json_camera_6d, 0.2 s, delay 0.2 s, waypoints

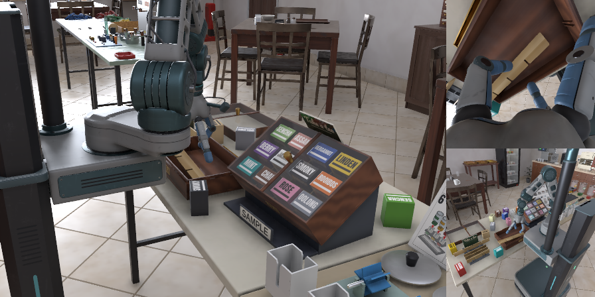R -94 -11 1365, -6 89 45, -89 16 -43, 49, tips 0 -34 158, 124 0 138, 0 34 158, -124 0 138. Base. Camera 594, 1 -93 -37
{"arm": {"position": [-0.094, -0.011, 1.365], "rotation": [0.452, 0.424, -0.785, -0.890, 0.157, -0.427], "gripper": 0.049, "thumb": [0.000, -0.034, 0.158], "index": [0.124, 0.000, 0.138], "middle": [0.000, 0.034, 0.158], "ring": [-0.124, 0.000, 0.138]}, "base": [0.000, 0.000, 0.000]}

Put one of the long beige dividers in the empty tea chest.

{"arm": {"position": [-0.142, -0.038, 1.455], "rotation": [0.465, 0.492, -0.736, -0.880, 0.168, -0.444], "gripper": 0.048, "thumb": [0.000, -0.033, 0.157], "index": [0.124, 0.000, 0.138], "middle": [0.000, 0.033, 0.158], "ring": [-0.124, 0.000, 0.138]}, "base": [0.000, 0.000, -0.001]}
